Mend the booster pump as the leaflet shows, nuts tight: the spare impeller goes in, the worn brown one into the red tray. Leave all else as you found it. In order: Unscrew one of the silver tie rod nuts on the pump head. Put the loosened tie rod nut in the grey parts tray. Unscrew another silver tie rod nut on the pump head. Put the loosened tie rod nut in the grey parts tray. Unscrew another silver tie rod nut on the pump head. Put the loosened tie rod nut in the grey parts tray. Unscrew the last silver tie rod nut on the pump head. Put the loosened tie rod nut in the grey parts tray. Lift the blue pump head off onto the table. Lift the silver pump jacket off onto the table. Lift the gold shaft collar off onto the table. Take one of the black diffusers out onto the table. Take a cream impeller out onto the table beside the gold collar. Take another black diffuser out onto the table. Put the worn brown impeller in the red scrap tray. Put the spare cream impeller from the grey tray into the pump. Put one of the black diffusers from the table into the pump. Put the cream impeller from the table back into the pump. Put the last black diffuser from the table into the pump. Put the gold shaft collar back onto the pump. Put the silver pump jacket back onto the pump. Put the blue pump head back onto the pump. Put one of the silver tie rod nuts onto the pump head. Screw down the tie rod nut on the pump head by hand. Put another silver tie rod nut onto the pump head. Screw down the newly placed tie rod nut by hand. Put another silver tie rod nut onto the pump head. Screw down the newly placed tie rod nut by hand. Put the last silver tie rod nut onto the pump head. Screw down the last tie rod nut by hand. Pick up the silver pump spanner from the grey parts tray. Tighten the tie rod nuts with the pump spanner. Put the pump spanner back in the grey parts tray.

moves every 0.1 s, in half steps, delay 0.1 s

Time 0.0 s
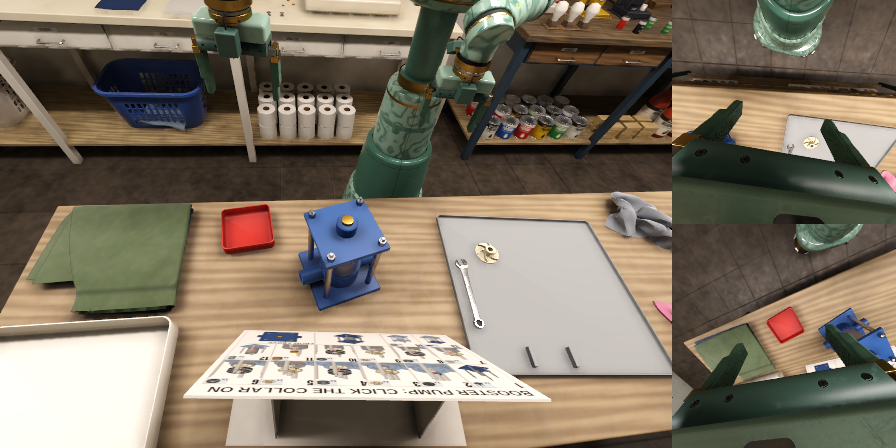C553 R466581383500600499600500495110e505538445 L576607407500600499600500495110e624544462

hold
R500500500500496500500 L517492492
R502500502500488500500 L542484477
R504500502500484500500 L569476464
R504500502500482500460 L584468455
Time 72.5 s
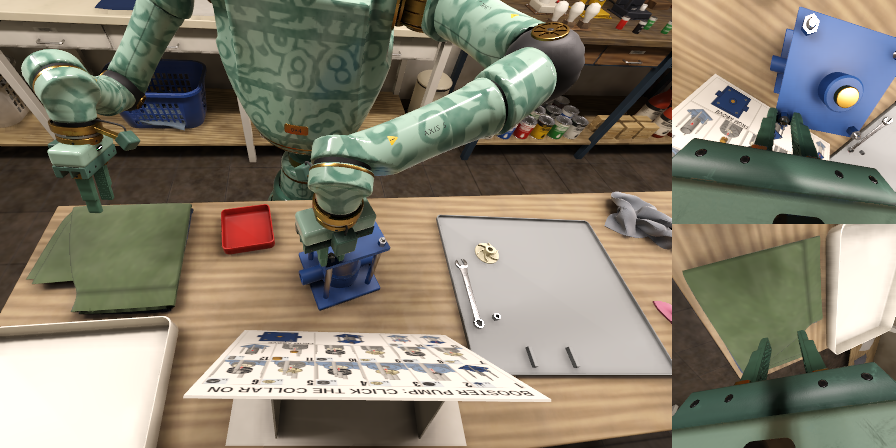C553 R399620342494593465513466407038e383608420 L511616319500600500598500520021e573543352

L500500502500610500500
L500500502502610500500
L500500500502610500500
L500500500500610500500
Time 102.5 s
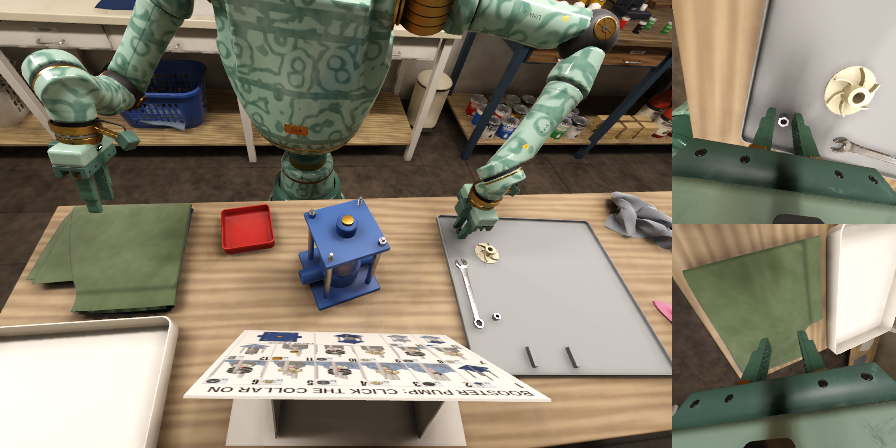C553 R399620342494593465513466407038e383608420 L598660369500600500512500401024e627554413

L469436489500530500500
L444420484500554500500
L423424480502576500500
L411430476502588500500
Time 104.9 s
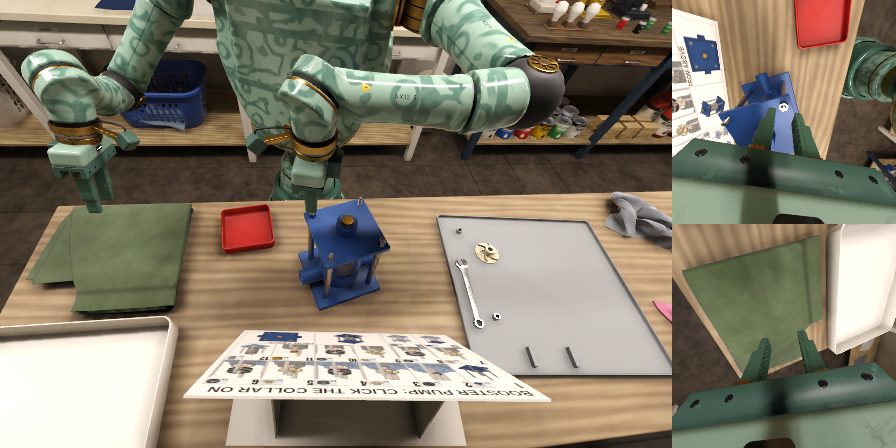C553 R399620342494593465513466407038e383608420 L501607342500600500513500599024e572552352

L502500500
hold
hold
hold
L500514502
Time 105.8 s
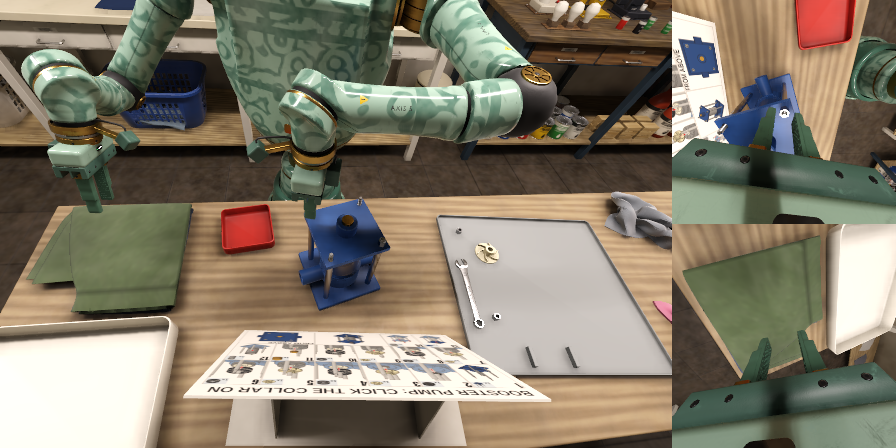C553 R399620342494593465513466407038e383608420 L501613342500600500513500599024e573557352

L500520502
L500512500
L500504500
hold
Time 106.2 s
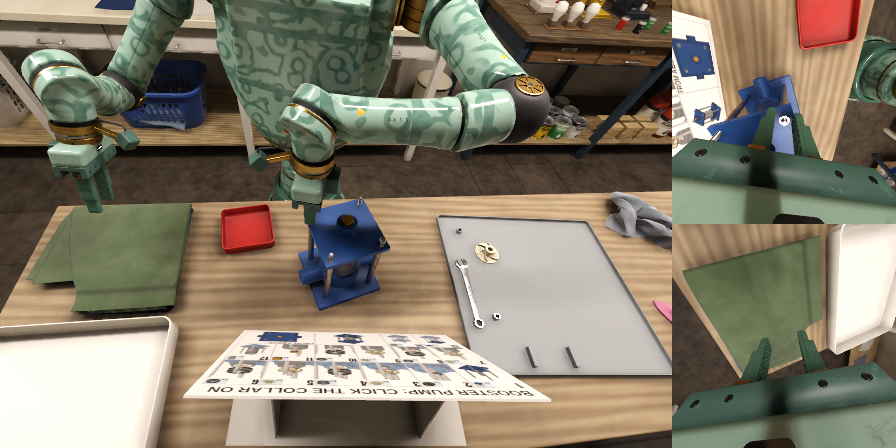C553 R399620342494593465513466407038e383608420 L501616342500600500513500599024e573559352

hold
L500498502500500500476
hold
hold
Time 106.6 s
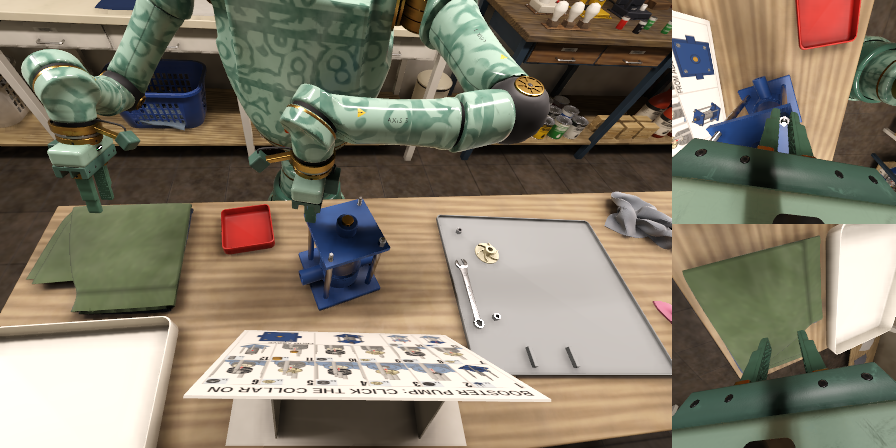C553 R399620342494593465513466407038e383608420 L501616342500600500513500599012e573559352

hold
L500498500500492500500
L500498500500454500500
L500498500500412498500
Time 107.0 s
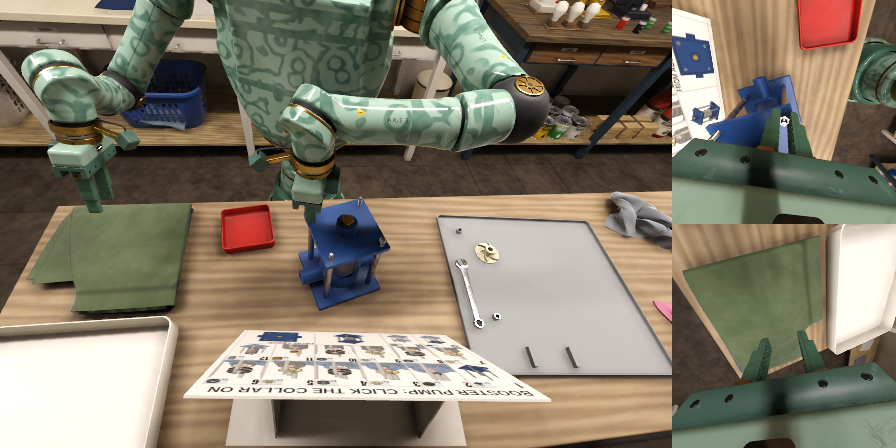C553 R400620342494593465513466407038e383608420 L501616342500600500500500600012e573558352

L500498500500392498500
L500498500500388498500
L500498500500390498500
L500498500500390498500
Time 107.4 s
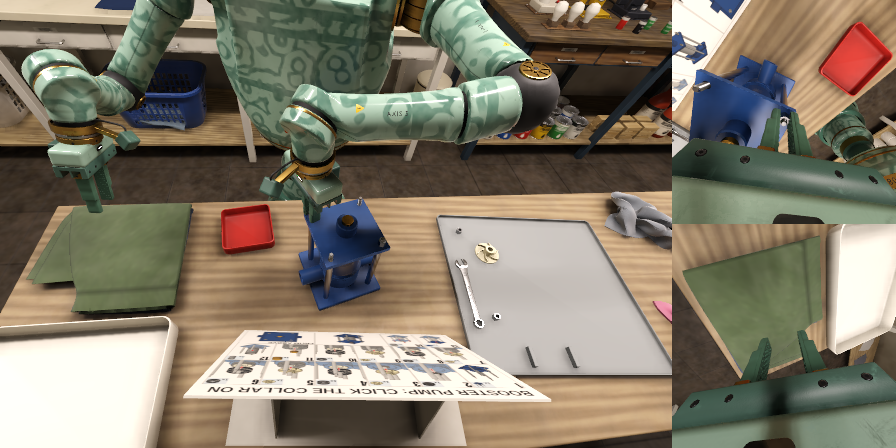C553 R400620342494593465513466407038e383608420 L501616342500600500428500569012e572552351

L500498500500390498500
L500498500500388498500
L500498502498388498500
L500498502498390498500
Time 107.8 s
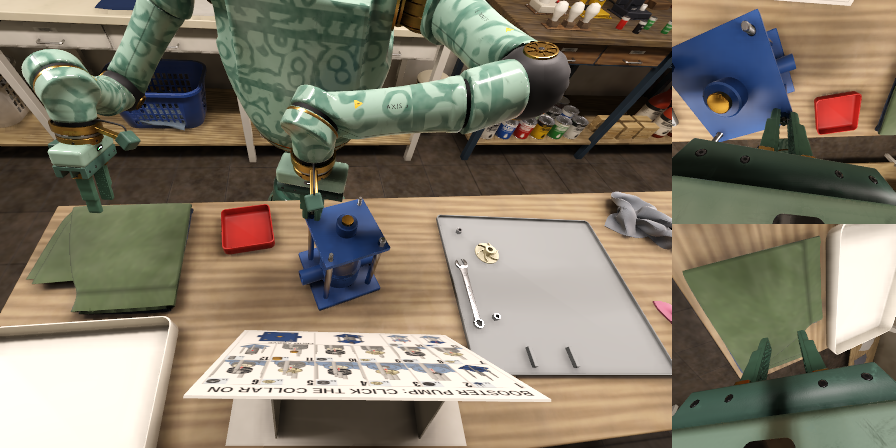C553 R400620342494593465513466407038e383608420 L501616342500600500400500495012e571546351

L500498502500390498500
L498498502500388498500
L498498502500388498500e488460501
L498498500500388498500
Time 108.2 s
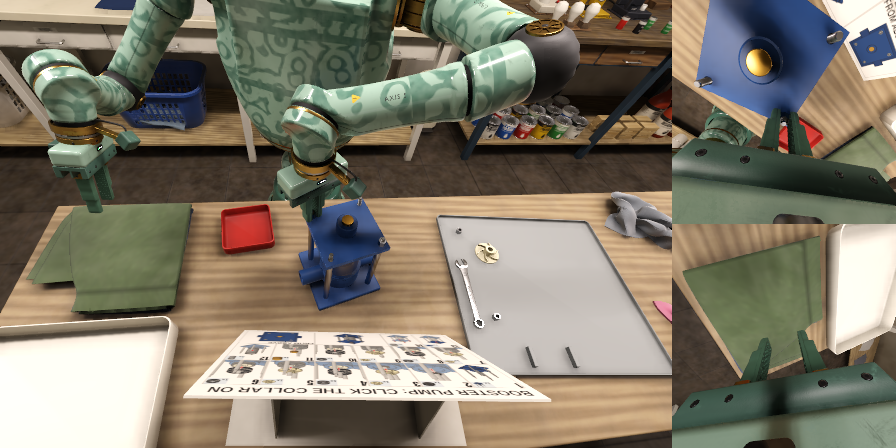C553 R400620342494593465513466407038e383608420 L501616342500600500435500424012e569539351

L498498500500388498500
L498498500500390500500
L498498500500390500500
L498498500500388500500
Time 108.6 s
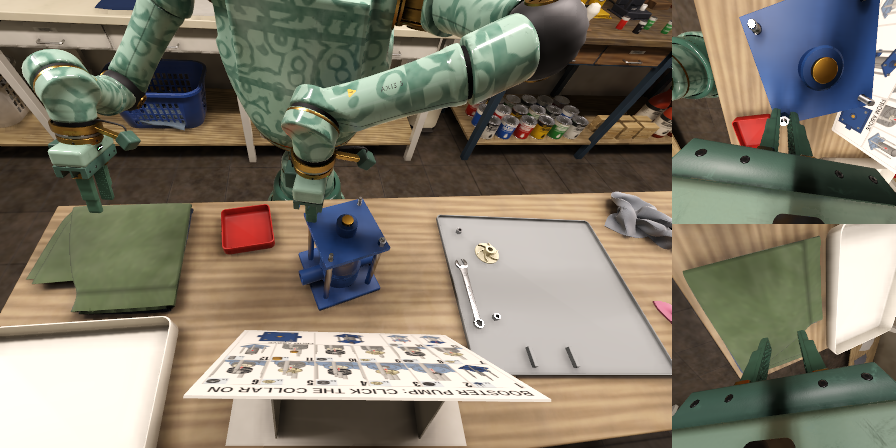C553 R400620342494593465513466407038e384608420 L501616342500600500510500401012e566532352

L498498500500388498500
L498498500500390498500
L498498500498390500500e477458509
L498498500498388500500
